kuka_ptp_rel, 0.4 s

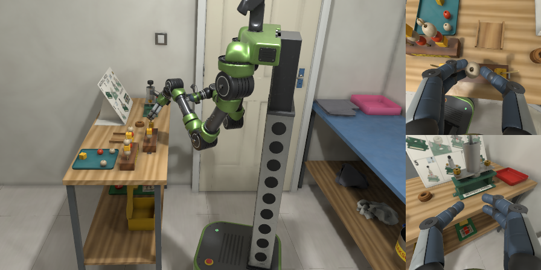R joints 61 7 101 77 -99 29, 502 -555 121, 93 -14 -34, -15 -99 0, 32, tips 0 -26 146, 12 24 147, -12 24 147. L joints -45 26 103 -6 -83 134, 560 -140 165, 53 25 -81, 26 -96 -13, 22, tips 0 20 145, 12 -18 146, -12 -19 147. Torso joints 554. Base. Camera -45 1581 904, 16 -89 -42, -98 -20 4

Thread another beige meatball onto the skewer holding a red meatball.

R: PTP_REL {A1 0.01, A2 0.02, A3 -0.05, A4 0.00, A5 0.00, A6 -0.02}
L: PTP_REL {A1 0.05, A2 -2.47, A3 -2.88, A4 -0.08, A5 5.31, A6 0.53}
L: GRIP(6.5)
